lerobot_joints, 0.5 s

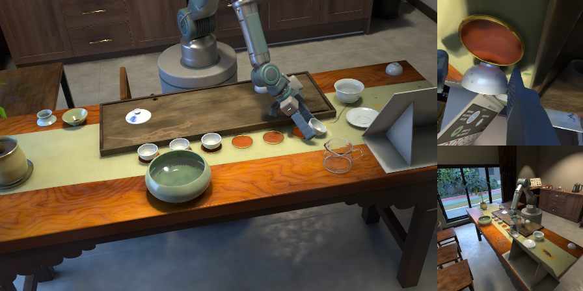R joints 1 38 112 87 32 -132, 638 117 -5, 41 52 -75, -79 61 0, 82. Torso joints 47. Base. Camera 1690 -800 977, -70 36 -61, 50 86 -6
{"j1.pos": 1.4, "j2.pos": 38.4, "j3.pos": 111.8, "j4.pos": 87.4, "j5.pos": 32.2, "j6.pos": -132.2, "grip.pos": 91, "t1.pos": 46.6, "forward.pos": 0.0, "left.pos": 0.0, "turn_left.pos": 0.0}

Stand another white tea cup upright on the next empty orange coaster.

{"j1.pos": -1.8, "j2.pos": 37.4, "j3.pos": 107.5, "j4.pos": 62.4, "j5.pos": 27.7, "j6.pos": -104.8, "grip.pos": 91, "t1.pos": 46.7, "forward.pos": 0.0, "left.pos": 0.0, "turn_left.pos": 0.0}
